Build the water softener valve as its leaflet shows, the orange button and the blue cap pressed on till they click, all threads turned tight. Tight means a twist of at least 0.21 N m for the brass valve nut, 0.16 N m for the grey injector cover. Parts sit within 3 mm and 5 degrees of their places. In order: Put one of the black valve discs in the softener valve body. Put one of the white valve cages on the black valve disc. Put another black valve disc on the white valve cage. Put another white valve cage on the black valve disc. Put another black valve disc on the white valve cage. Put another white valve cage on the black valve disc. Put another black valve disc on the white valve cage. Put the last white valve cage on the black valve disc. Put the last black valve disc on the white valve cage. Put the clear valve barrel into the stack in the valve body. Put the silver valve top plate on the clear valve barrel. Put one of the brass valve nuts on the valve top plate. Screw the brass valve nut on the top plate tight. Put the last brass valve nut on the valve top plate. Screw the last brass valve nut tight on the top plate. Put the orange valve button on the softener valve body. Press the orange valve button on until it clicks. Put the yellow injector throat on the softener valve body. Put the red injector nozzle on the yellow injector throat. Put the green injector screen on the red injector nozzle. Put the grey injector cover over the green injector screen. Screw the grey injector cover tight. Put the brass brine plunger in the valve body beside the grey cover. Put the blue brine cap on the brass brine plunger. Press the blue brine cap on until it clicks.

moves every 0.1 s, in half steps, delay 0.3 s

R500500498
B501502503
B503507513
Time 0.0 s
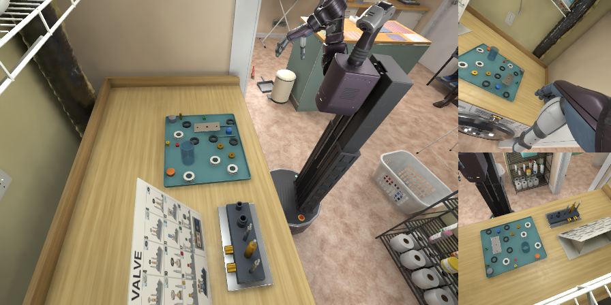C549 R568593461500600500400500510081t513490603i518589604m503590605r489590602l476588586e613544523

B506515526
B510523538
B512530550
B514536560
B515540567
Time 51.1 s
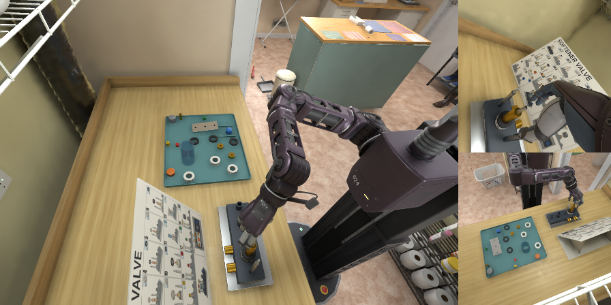C549 R526636304500600500432500427052t513507604i520571605m506572606r492534555l482533550e551596391

R469528602502514500500
R471530600502514500500
R472532597500514500500
R473532599500514500500
R475534599502516500500
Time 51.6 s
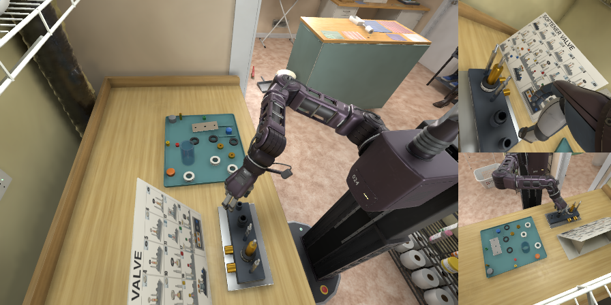C549 R517642331500600500424500435052t513507604i520571605m506572606r492534555l482533550e555601413

R475536601502516500500e535520562
R476540598500516500500e539522562
R476540598500518502500e537524554
R476542598502518502500e538522550
R476542596502518500500e537520544
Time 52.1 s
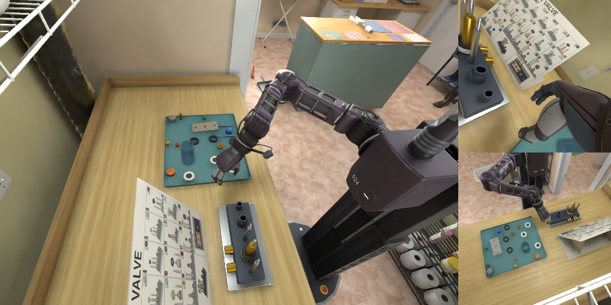C549 R510652358500600500416500446052t513507604i520571605m506572606r492534555l482533550e564607431

R475540592500518500500e531520535
R475534582500516500500e526516528
R479524561500512500500
R487512537500508500500
hold
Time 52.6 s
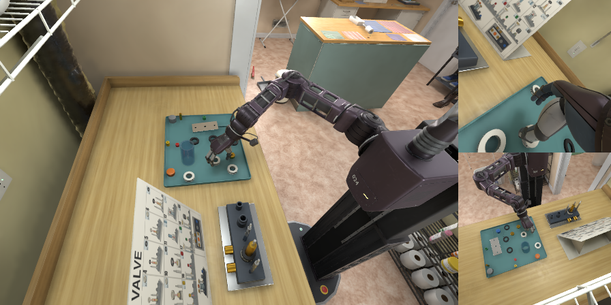C549 R503663383500600500408500460052t513507604i520571605m506572606r492534555l482533550e572613441

R500498502502502502500
hold
hold
hold
hold
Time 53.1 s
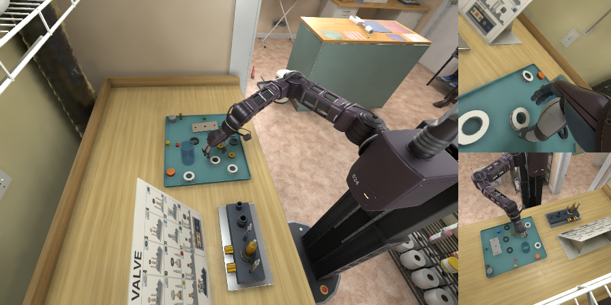C549 R500665390500600500406500465052t513507604i520571605m506572606r492534555l482533550e573613442

hold
R501498496
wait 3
R502524498
R501546496t500501500m500499500
R502550498t500506500i499497500m500497499
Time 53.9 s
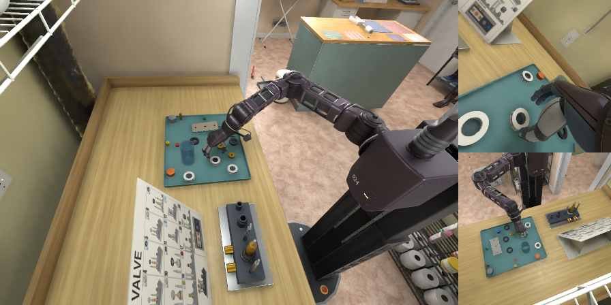C549 R500665390500600500406500465052t513507604i520571605m506572606r492534555l482533550e573613442

R504538497t500501500i499500500m500499500
R504522497t500505500i500497500m500497500
Rt500498500i501500500m499500500
Ri501500500m499500500
Rt500504500i500495500m500495500
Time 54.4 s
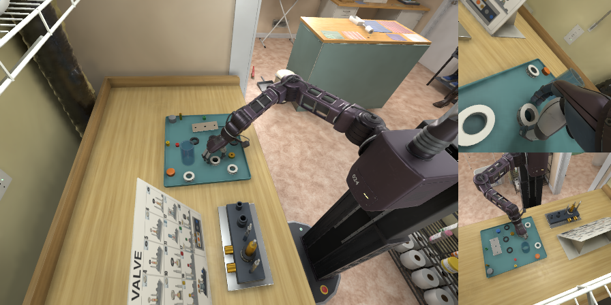C549 R500675390500600500406500465048t513510604i520570605m506571605r492534555l482533550e572617441

Rt500505500
hold
Rt500504500i500495500m500495500
Rt500504500i500496500m500495500
Rt500501500i500499500m500499500
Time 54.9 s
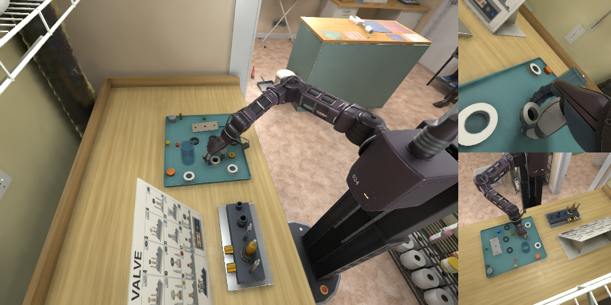C549 R500675390500600500406500465039t513513605i520565605m505565605r492534555l482533550e572617441

Rt500506499i499498499m500498499r500500499l500500499
Rt501511498i499497499m500496498r500500497l500500498
Rt501512498i499495499m500495498
Rt501512498i500494499m500493498l501500498
Rt500512498r500500498l501501498
Rr500500498
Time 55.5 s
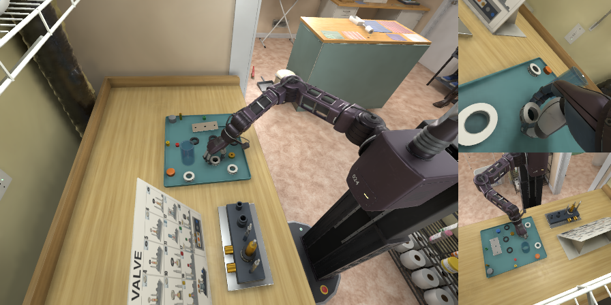C549 R500675390500600500406500465035t513515604i520563605m505564605r492534553l482533549e572617441

Rr500500498l500500498
R502494498
R504472489500498500500r500500498l500500498
R508446476500496500500
R516430448500492500500
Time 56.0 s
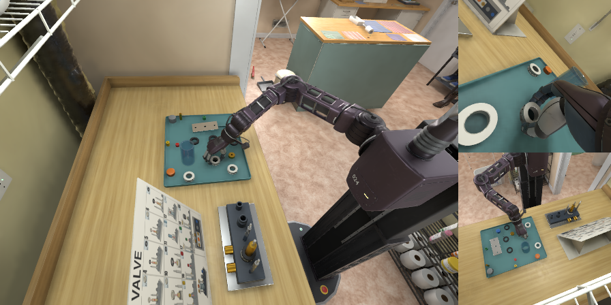C549 R500675390500600500406500465035t513515604i520562605m505564605r492534551l482534546e572617441

R523426422500490500500t501512498r500501498l500501498e479466478
R528430405500490500500e471462467
R529438400500490500500
R531442398500488500500
R533444400500488500500r499501500
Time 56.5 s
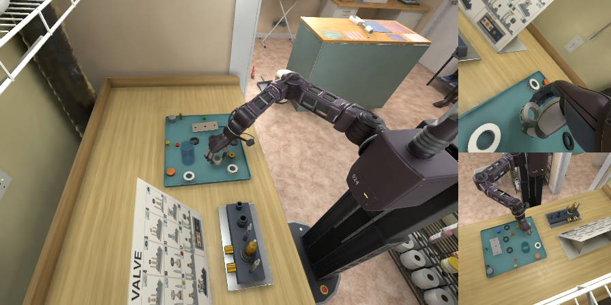C549 R504661378500600500409500459035t513515604i520562605m505564605r492534548l482534544e569610437

R533444398500486500500
R535448395500486498500e468464439
R534450393500484500500e471460434
R534452393500484500500
R536454395500484500500
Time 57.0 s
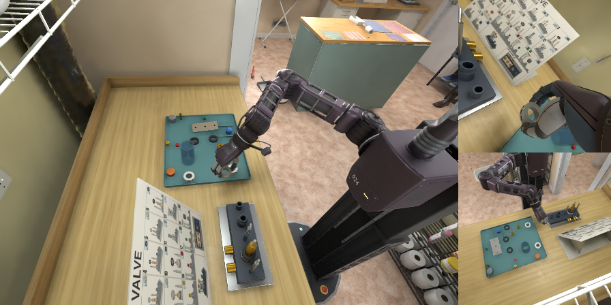C549 R511646352500600500414500450035t513515604i520562605m505564605r491535547l482535543e559602423

R536458395500484500500
R538464393498482500500
R540470390498480500500
R540484390500480500500e491482412
R538494393500480500500
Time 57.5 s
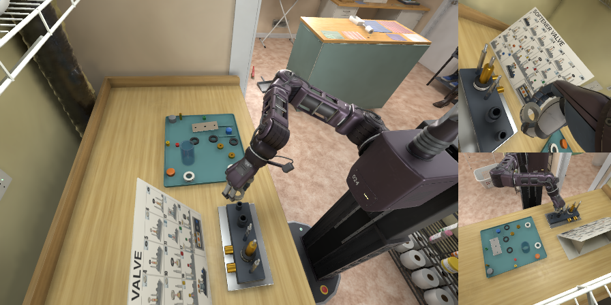C549 R520634324500600501422500438035t513515604i520562605m505564605r491535547l482535543e553595402

R530502413498484500500
R520508437498490500500
R510506469
R506504491
hold
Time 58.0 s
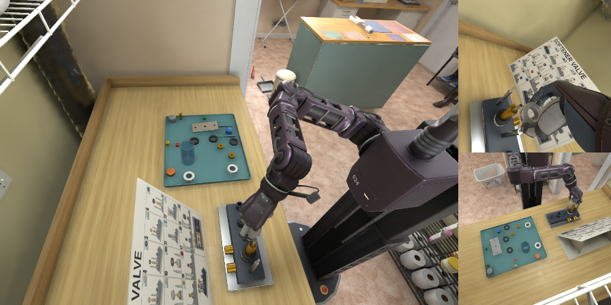C549 R528632299500600500433500426035t513515604i520562605m505564605r491535547l482535543e551593383

hold
hold
hold
hold
hold
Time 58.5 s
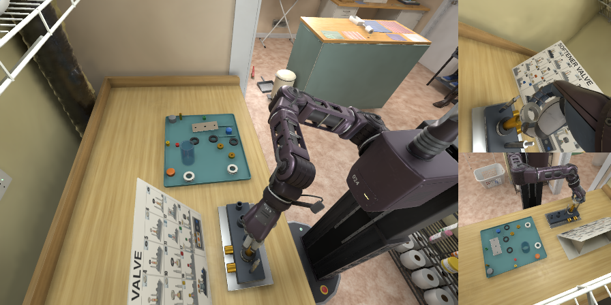C549 R528633297500600500433500425035t513515604i520562605m505564605r491535547l482535543e551594382

R502500500
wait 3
R504524499
R504546499
R504552499
R502548498
R504552497e496522499
R504556499e496522499
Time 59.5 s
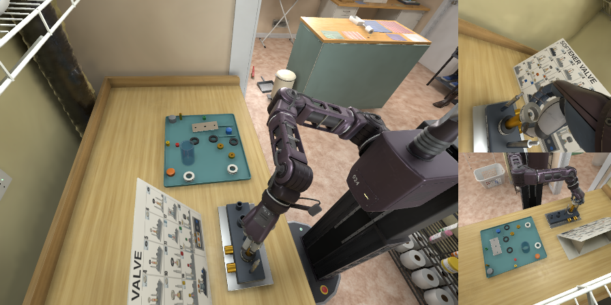C549 R529639297500600500433500425035t513515604i520562605m505564605r491535547l482535543e550598382

R504550499
R502540500
R502524500
hold
hold
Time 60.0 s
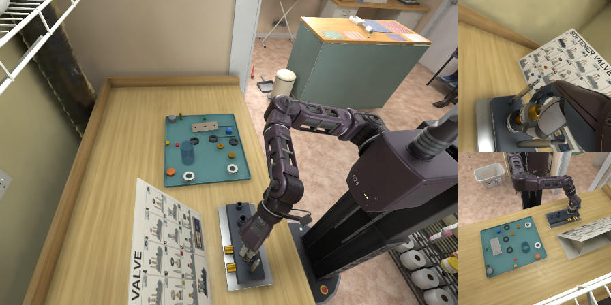C549 R529652297500600500433500425035t513515604i520562605m505564605r491535547l482535543e549604382

Rt502512498r500501499
Rt502509498i499496499m500495499
Rt500503500i500499500m500498500r500500499
Rt499499500i500501500m500501500r500499500
R504498497t499497500i500503500m500503500
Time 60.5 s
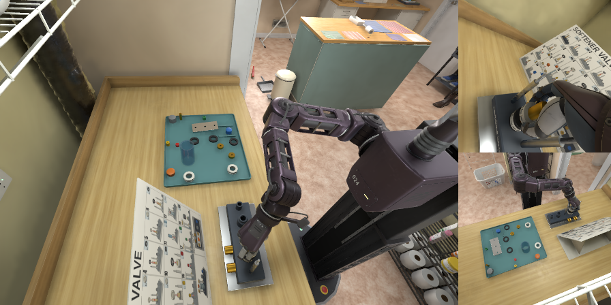C549 R529654297500600500433500425035t514515604i520562605m505564605r491536547l482535543e549605382

Rt499495500i500505500m500505500
Rt500493500i500507500m500508500r500500503l501498502
Rt500495500m500505500r500499503l500498504
Rr500499506
Rr500500504
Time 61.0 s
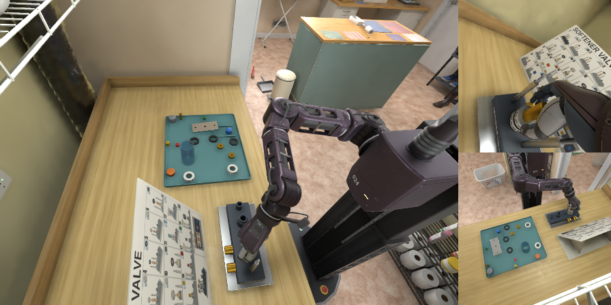C549 R529654297500600500433500425045t513510605i520567605m506569605r491535547l482534543e549604382

Rr500500502l500501503
Rr500500502
R502498500r500499502
R502490500r500500502
R502464500r500500502l501500501
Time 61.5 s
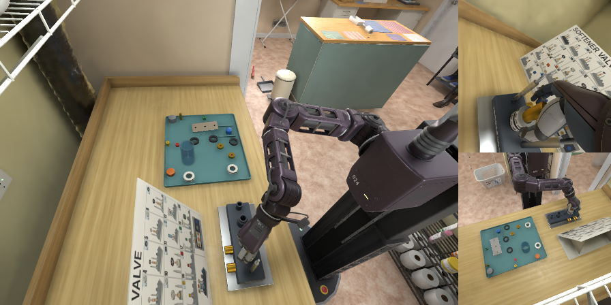C549 R529654296500600500433500425051t513507604i520571605m506572605r491534553l481533548e549604382

R504438499r500500501
R504416499
R502412502l500499501
R495436517
R487468537500504500500t500499500i500502500m500501500e505480534
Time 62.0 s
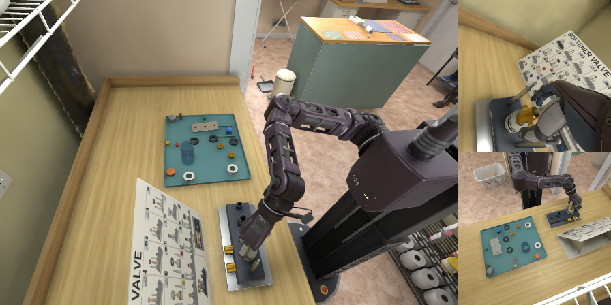C549 R529643297500600500433500425051t513507604i520571605m506572605r492534555l482534550e550599382

R475490568500510500500e504492560
R469496592500512500500e508496580
R466502607502514500500
R464502609502514500500
R466504607500514500500
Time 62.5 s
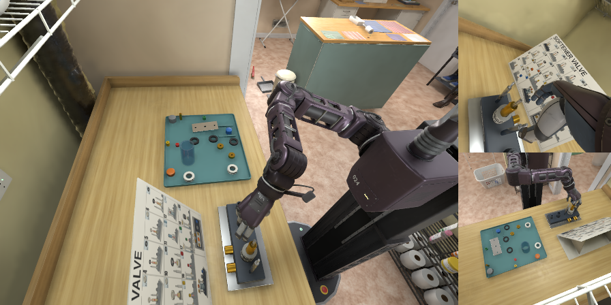C549 R524634309500600499430500429053t513507604i520572605m506572605r492534556l482533550e551594394

R465506605500514500500
R465510605502514500500
R465510605502514500500e531512573
R467512604500514500500
R467514604500516502500
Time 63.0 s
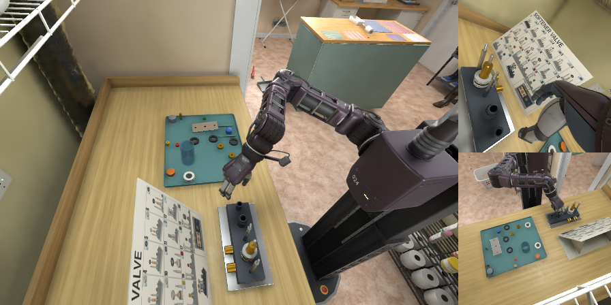C549 R514636338500600500421500438053t513507604i520572605m506572605r492534556l482533550e556599416

R467518602502516502500
R465518603502516500500
R465520601500516500500e531516545
R465524601500516500500e530512539
R463528601502516500500
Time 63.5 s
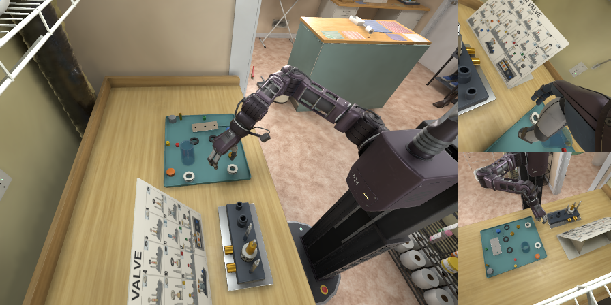C549 R505640366500600500414500450053t513507604i520572605m506572605r492534556l482533550e565603432

R462530599502516500500
R460534596500516502500
R457538592500516502500
R454544588502516500500
R449550583502516500500
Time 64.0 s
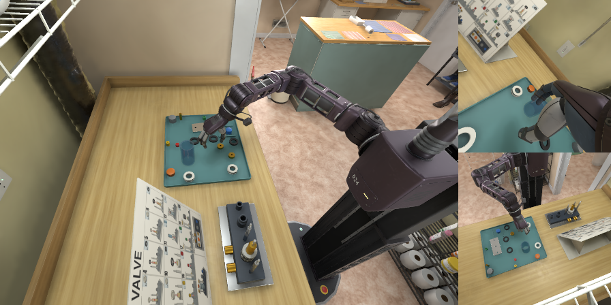C549 R495648392500600500407500463053t513507604i520572605m506572605r492534556l482533550e572608440

R443554572500516502500
R441556563500516502500
R449546543500514502500
R463532521502510502500
R481516508
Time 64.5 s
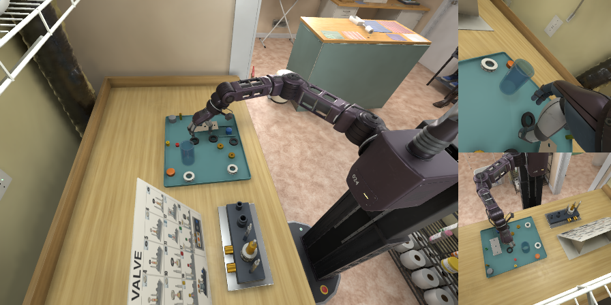C549 R481661414500600499403500476053t513507604i520572605m506572605r492534556l482533550e568615437

hold
R502498498
hold
R502502498
R502522498e495504497
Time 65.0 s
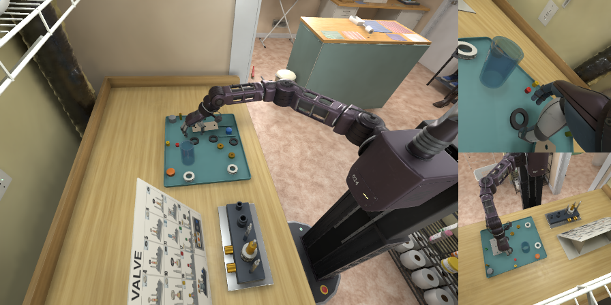C549 R476666417500600500402500481053t513507604i520572605m506572605r492534556l482533550e565617432

R504544497t500501500i499499500
R506548497t500506500i499496500m500497500r500500499l501500499
R504536497t500501500i500499500m499500500r500501500
R504520497t500505500i500497500m500497500r500500499
Rt500499500i501500500m500499500r500500501
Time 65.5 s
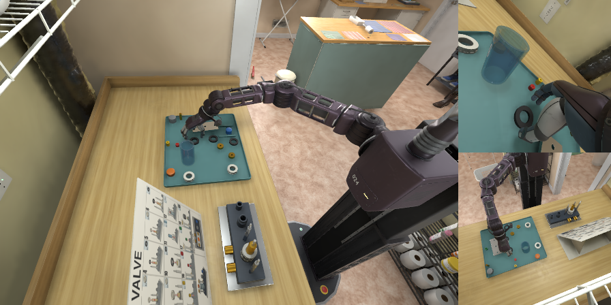C549 R476673417500600500402500481051t513508604i520571605m506572605r492534555l482533550e564620432

Rl500500501
Rt500504500i500495500m500494500
Rm500490500
Ri500495500m500495500
Rt500504500i500495500m500495500
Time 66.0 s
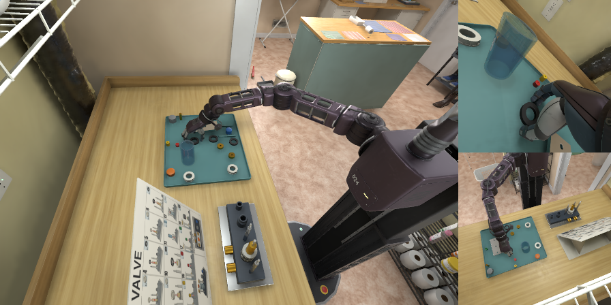C549 R476676417500600500402500481047t513510604i520569605m505570605r492534556l482533550e564621432

Rt500504500i500496500m500496500
Rt500504500
Rt500503500i499500500m500499500r500500499
Rt501507499i499498500m500497499r500500498l500500498
Rt501512498i499495499m500496498r500500497
Rt501512498m500495498l501500498
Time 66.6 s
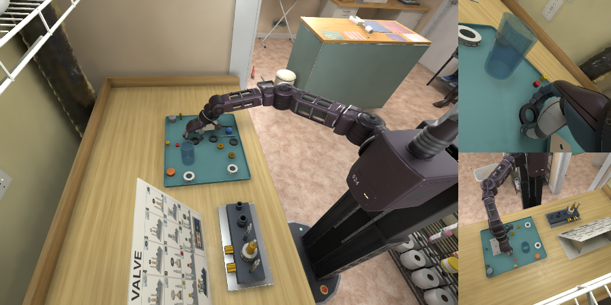C549 R476676417500600500402500481038t512513605i520562605m505563605r492534556l482533550e564621432

Rt500512498i500492499m500493499r500500498l501500498
Rm500493499r500500498
Rr500500498l500500498
Rt500512498r500500498l500500498
hold
